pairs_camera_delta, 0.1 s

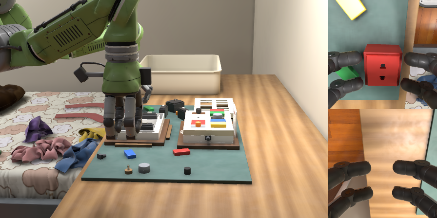R -74 54 861, 2 96 27, 8 -27 96, 24, tips 18 -20 130, 18 20 130, -18 20 131, -18 -20 131. L -111 -14 1544, 1 96 26, -99 -1 11, 47, tips 18 32 130, 18 -31 131, -18 -31 131, -18 31 131. Base. Camera 430, -2 -96 -27

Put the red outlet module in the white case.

R: position x=+0 y=+0 z=+0 rotation rx=-0.1 ry=+0.0 rz=+0.0 grip=+1 thumb thumb_x=+0 thumb_y=+0 thumb_z=+0 index index_x=+0 index_y=+0 index_z=+0 middle middle_x=+0 middle_y=+0 middle_z=+0 ring ring_x=+0 ring_y=+0 ring_z=+0 | L: position x=+0 y=+0 z=+0 grip=-2 thumb thumb_x=+0 thumb_y=-2 thumb_z=+0 index index_x=+0 index_y=+3 index_z=+0 middle middle_x=+0 middle_y=+3 middle_z=+0 ring ring_x=+0 ring_y=-3 ring_z=+0 | base forward=+0 left=+0 turn_left=+0.0
